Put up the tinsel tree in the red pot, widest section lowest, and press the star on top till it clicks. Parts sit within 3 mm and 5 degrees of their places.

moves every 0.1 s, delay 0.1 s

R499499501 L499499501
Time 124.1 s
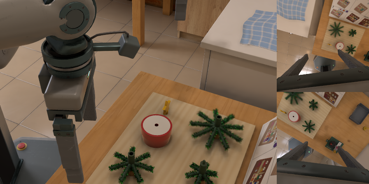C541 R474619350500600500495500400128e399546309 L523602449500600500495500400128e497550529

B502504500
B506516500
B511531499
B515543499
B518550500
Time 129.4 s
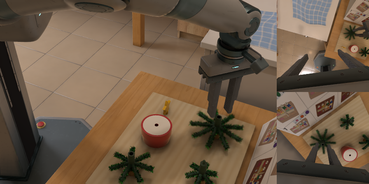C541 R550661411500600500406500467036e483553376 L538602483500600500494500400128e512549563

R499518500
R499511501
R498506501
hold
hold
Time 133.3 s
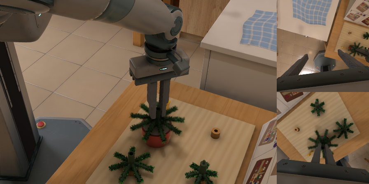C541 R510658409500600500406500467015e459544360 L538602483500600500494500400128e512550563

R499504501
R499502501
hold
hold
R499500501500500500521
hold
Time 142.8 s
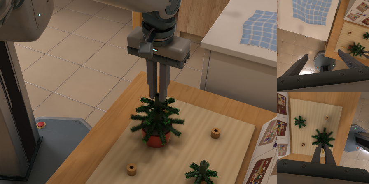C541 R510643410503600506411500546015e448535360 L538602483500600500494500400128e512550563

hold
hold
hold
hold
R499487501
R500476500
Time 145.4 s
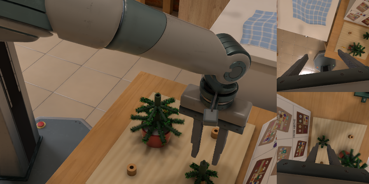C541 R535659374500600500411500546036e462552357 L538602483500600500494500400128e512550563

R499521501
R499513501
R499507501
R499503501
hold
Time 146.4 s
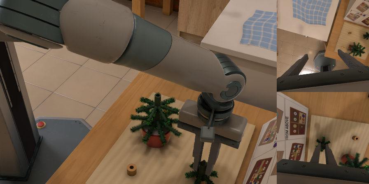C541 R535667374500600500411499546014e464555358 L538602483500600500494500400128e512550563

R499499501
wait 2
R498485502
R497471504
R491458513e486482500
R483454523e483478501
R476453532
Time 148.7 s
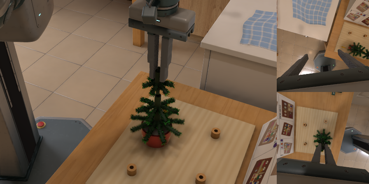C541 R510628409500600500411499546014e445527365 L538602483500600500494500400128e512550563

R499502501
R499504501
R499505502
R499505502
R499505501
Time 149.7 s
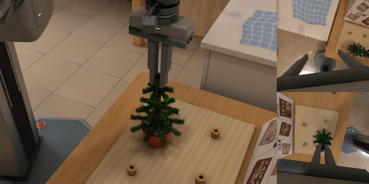C541 R510633409500600500411499546014e447529365 L538602483500600500494500400128e512550563

hold
hold
R499500501500500500521
hold
hold
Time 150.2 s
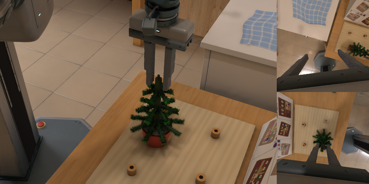C541 R510634409499600500411499546035e448529365 L538602483500600500494500400128e512550563

hold
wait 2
R499484501500500500495
R499470502e492495500
R501465508e495497500
R503474514e504501501
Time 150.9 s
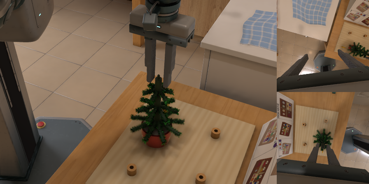C541 R510626410500600500411499546030e445528364 L538602483500600500494500400128e512550563

R506496524e520504507
R510518532e535514508
R511537537e547526507
R511548537e550530509
R509554534500500499500e550535509
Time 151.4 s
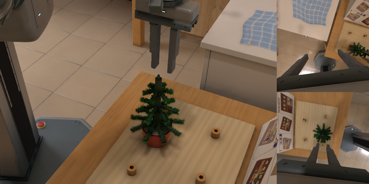C541 R515635423499600500411499546030e460534368 L538602483500600500494500400128e512550563

R508557530e547533513
R506558524e542531514
R504555517
R501545510
R500532505
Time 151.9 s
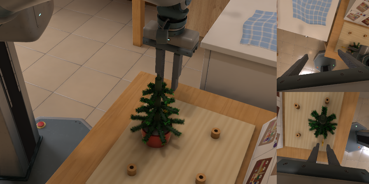C541 R518658432499600499411500546030e477546374 L538602483500600500494500400128e512550563

R499518502
hold
hold
hold
R500510501
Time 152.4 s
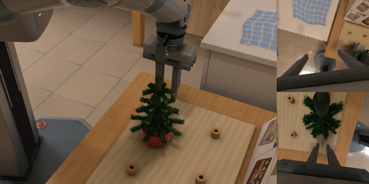C541 R518665433500600500411500546030e479549375 L538602483500600500494500400128e512550563

R500521501500499500500
R499526500
R499521501
R499513501
R499507501
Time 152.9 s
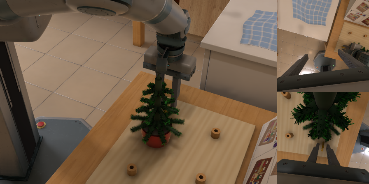C541 R518674433499600500411500545030e483553376 L538602483500600500494500400128e512550563

hold
hold
hold
R499499501500500500469
hold
hold
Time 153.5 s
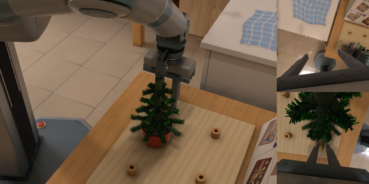C541 R518675433500600500411500545007e484554376 L538602483500600500494500400128e512550563

hold
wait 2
R499486501e496497496
R499471501
R499454501
R498445501
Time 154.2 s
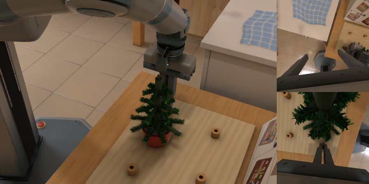C541 R518669433500600500411500545007e480550374 L538602483500600500494500400128e512549563

R499440501
R499439501e477477495
R498440498
R497441495
R495442488
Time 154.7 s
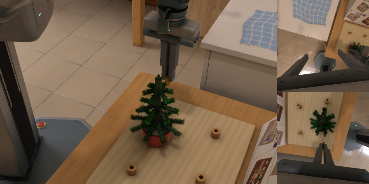C541 R518642433500600500411500545007e468538371 L538602483500600500494500400128e512550563

R492445480
R488454469e466496478
R485463461e465504472
R485474458
R486483461
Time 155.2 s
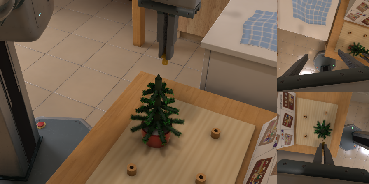C541 R513619418500600501411500545007e451536361 L538602483500600500494500400128e512549563

R489494471
R493501482
R496503492
hold
hold
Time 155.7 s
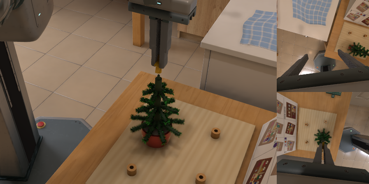C541 R510619409500600500411500545007e445539355 L538602483500600500494500400128e512550563

hold
hold
R499500501
R499502501
R499504501
R499505501
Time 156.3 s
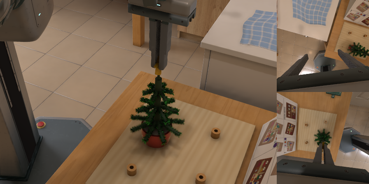C541 R510620409500600500411500545007e445539355 L538602483500600500494500400128e512550563

R499505501
R499506501
R499506501
R499506501
R499505501
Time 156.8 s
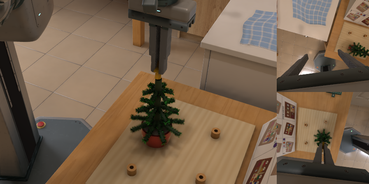C541 R510623409500600500411500545007e446540355 L538602483500600500494500400128e512550563

R498506501
R498508501
R499508501
R499499500
hold
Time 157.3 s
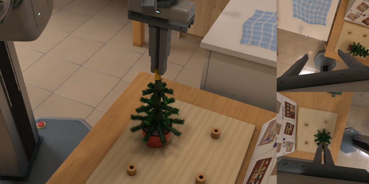C541 R510623409500600500411500545007e446540355 L538602483500600500494500400128e512550563

hold
hold
hold
hold
hold
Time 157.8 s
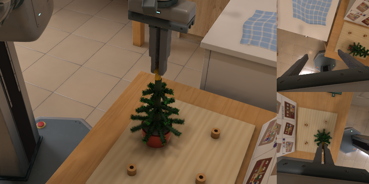C541 R510623409500600500411500545007e446540355 L538602483500600500494500400128e512550563

R499500501500500500528
hold
hold
hold
R499496502500500500540
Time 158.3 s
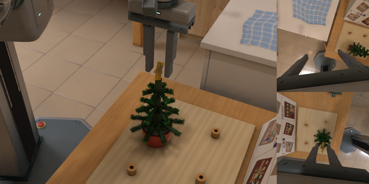C541 R510623409500600500411500545035e446541355 L538602483500600500494500400128e512550563

R499484502500500500540
R499469500500500500540
R499456493500500500540
R498451484500500500540
R497455472500500500520
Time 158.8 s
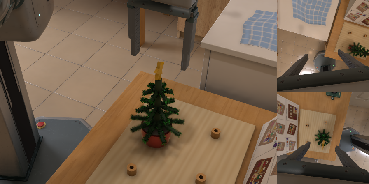C541 R510610407500600501411500545117e441537356 L538602483500600500494500400128e512550563

R496462463e483505490
R497473463499500500500
R497483469
R498491482
hold
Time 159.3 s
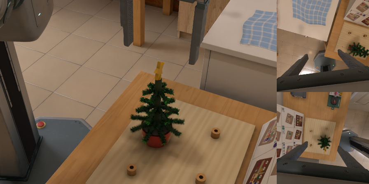C541 R509599392500600501411500545128e434539351 L538602483500600500494500400128e512549563

R499498500
hold
hold
hold
hold
hold
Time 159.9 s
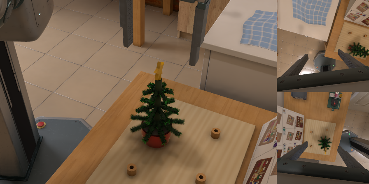C541 R509598392500600500411500545128e434539351 L538602483500600500494500400128e512549563

hold
hold
hold
hold
hold
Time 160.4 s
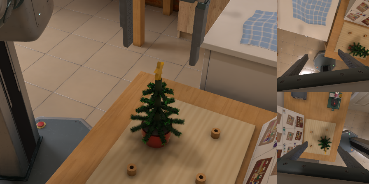C541 R509598392500600500411500545128e434539351 L538602483500600500494500400128e512549563

hold
hold
hold
hold
hold
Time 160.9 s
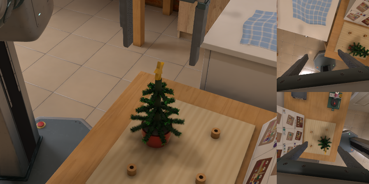C541 R509598392500600500411500545128e434539351 L538602483500600500494500400128e512549563

done
